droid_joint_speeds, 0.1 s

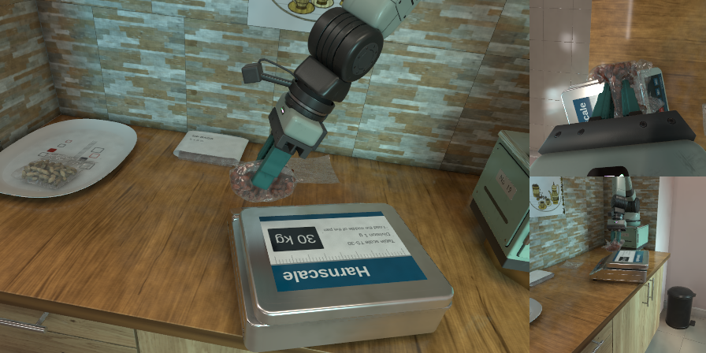R joints 86 37 15 107 -39 15 -144, 151 -571 1030, 10 -40 -91, -97 -25 0, 19. Camera 641 -520 1344, -84 -8 -54, -15 99 9

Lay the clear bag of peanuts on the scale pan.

[-0.33, -0.36, -0.19, 0.65, -0.09, -0.22, 0.29, 0.88]
